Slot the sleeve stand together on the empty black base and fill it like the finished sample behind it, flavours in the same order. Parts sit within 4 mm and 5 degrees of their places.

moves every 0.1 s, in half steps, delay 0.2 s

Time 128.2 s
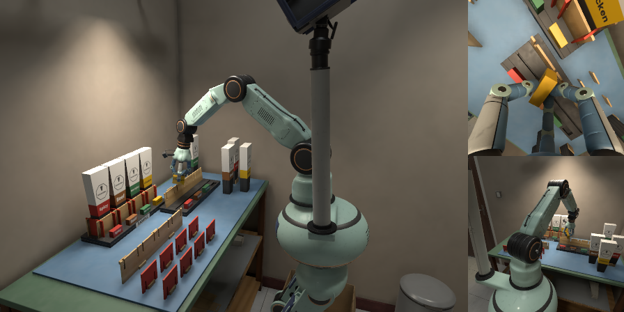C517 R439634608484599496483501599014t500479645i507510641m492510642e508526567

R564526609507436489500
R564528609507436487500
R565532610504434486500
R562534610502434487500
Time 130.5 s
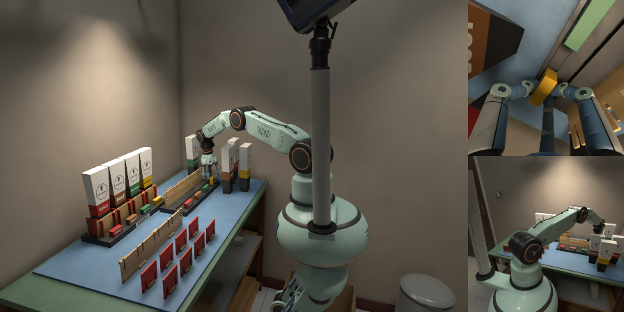C517 R472656661514599509406510533014t500479645i507509642m493509642e512558593

R499506494t500514494i495492496m504492496
R498506497494500501500
R501508502489500504500
R501512506483500507500
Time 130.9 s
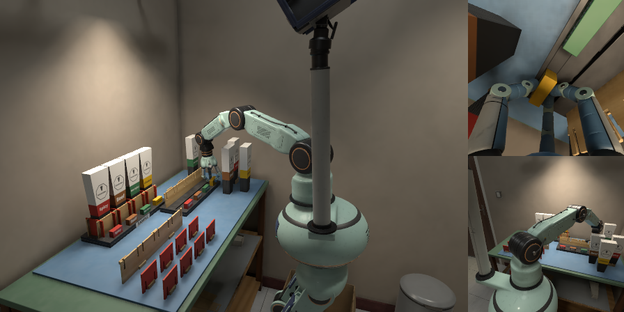C517 R472658660514599508406510534014t500478646i506509641m493509642e512560593

R502512508481500506500
R501508506487500505500
hold
hold
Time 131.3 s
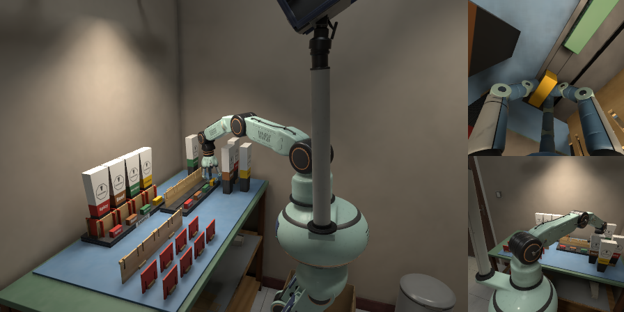C517 R472660661510599497406510532014t500478646i506509641m493509642e514568597

hold
Rt500507497i498496498m502496498
Rt500501500i499500500m501500500
Rt500498500i502501500m498501500
Rt500496500i504502500m496502500
Rt500496499i504502500m496502500
Rt500497500
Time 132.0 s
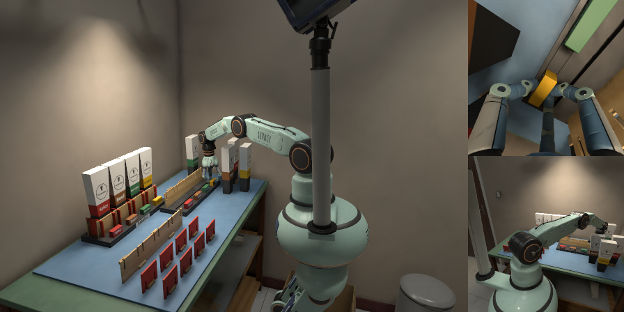C517 R472660661509599497406510532017t500476646i507510642m492510642e514568597

Rt500499500i508502502m493502502
Rt500500501i510502504m491502504
Rt500500501i510502504m490502504
Rt500499501i507501503
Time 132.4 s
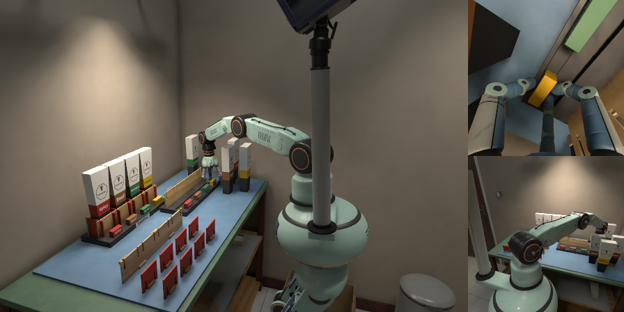C517 R472660661509599497406510532027t500473646i514512643m486512643e514568597

Ri505501501m495501501
hold
Rm497500501
R500484500
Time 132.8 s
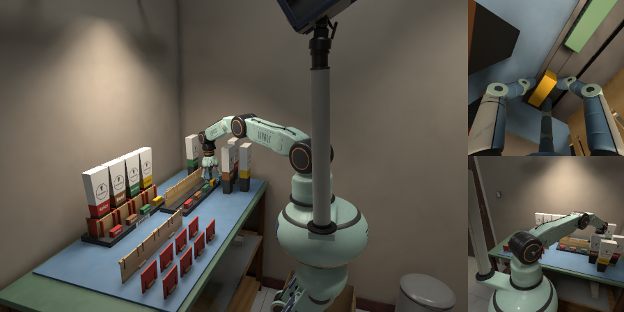C517 R472660661509600497406510532037t500472647i522514646m478514646e514568597

R500454500
R495436491
R487442477
R476450454499498498500
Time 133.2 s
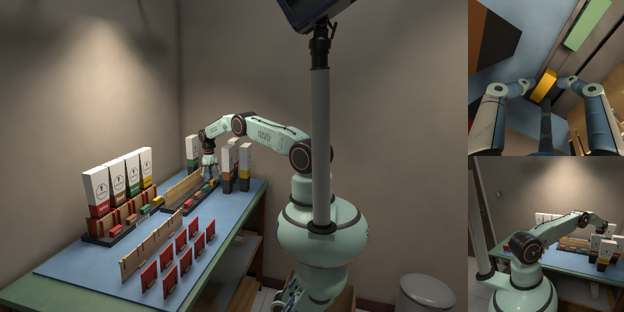C517 R471652661509600497406510532040t500472647i524514646m476514647e515562596

R467458429499496498500
R464466408498490501500
R464472396499486503500
R465480389499482503500
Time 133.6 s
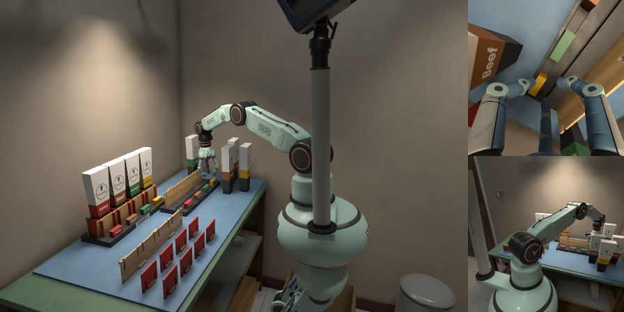C517 R466644650510599497405510530040t500472647i524514646m476514647e512547588

R464486383497480502500
R465488377497478502500
R469490375497478502500
R470492374498478504500
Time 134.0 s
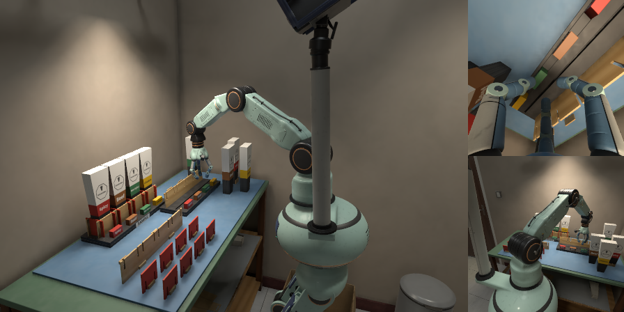C517 R457640622508600498401508514040t500472647i524514646m476514647e508532574

R470496374498476504500
R470498374499474503500
R471498376498474501500
R472498373497474502500
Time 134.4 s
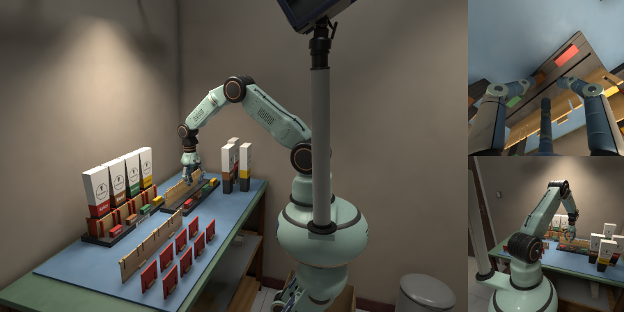C517 R451639598506600498400506499040t500472647i524514646m476514647e506523560

R475500374498476504500
R476500376498474504500
R477502373498472504500
R476502376499472503500
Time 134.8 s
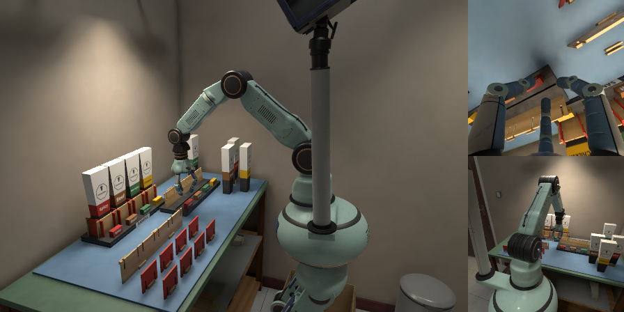C517 R445638570504600499402504480040t500472647i524514646m476514647e504518546

R475502374499472503500
R475502374499472503500
R474504377499472503500
R472504378498470504500
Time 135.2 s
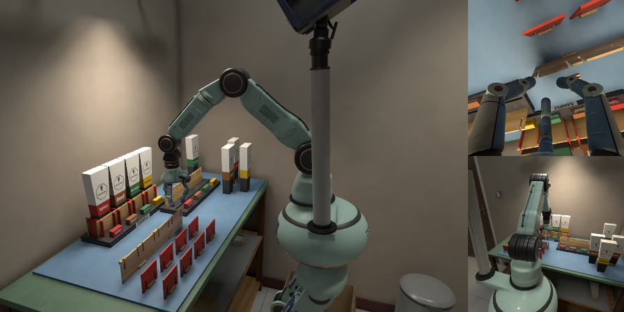C517 R439639543503600499409502459040t500472647i524514646m476514647e502518533

R471504379498468504500
R474504397500472504500
R481508421499478503500
R487514452499488503500
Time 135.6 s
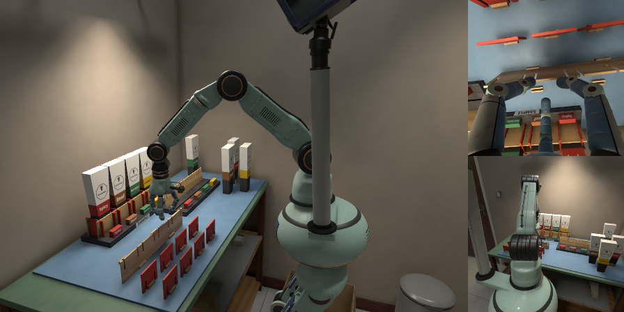C517 R433640514500600500422500438040t500472647i524514646m476514647e499520521

R494520481
R498518497
hold
hold
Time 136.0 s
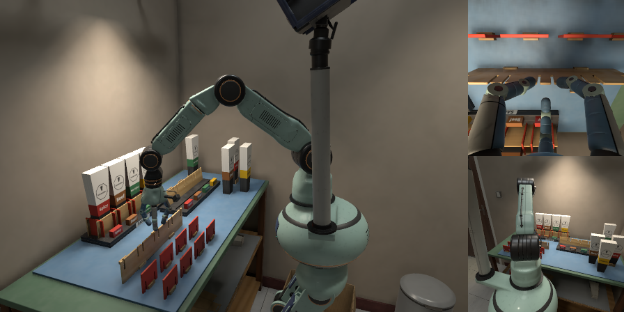C517 R431643508499600500425499434040t500472647i524514646m476514647e497523518

hold
R500518500t500506500i497497501m505497500
R498536501
R498542501t500506500i496497500m505497500
